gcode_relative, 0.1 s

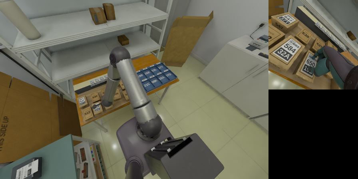R 466 171 824, 1 0 -100, 100 1 1, 16, tips 15 26 124, 15 70 125, 7 44 74, -10 40 66, -22 39 60. Base. Camera 5 121 1619, 49 -27 -83, -47 -88 0

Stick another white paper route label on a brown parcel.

G91 G1 X-0.8 Y-0.3 Z1.8 A0.0 B0.0 C0.0 S26.0
